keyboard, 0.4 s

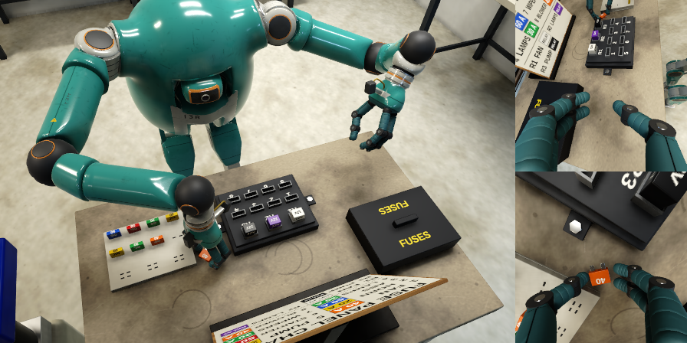R -104 797 379, 0 100 -1, 80 -1 -61, 34, tips 0 -26 145, 12 25 146, -12 25 146. L 260 662 613, -42 78 -45, -43 27 86, 32, tips 0 25 145, 12 -24 147, -12 -24 147. Base. Camera 814, 1 79 61, 100 -1 0

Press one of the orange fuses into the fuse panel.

R> x22 thumb 0 5 0 index 0 -5 0 middle 0 -4 0
